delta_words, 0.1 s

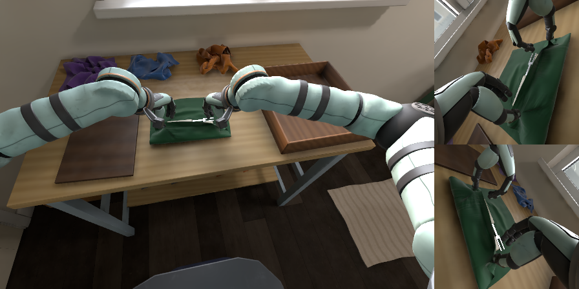R 11 438 370, 0 100 1, -63 -1 77, 27, tips 13 20 104, 18 59 105, 4 59 105. L -125 440 363, 1 100 0, -38 0 -93, 26, tips 13 -20 104, 18 -59 105, 3 -59 105. Base. Camera 487, 4 84 54, 100 -5 0

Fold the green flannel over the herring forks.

R down 1 near 2 cw 1i500500500m500500500 L right 1 down 1 near 1 ccw 1 close 1t500500500i500500500m500500500 B500500500
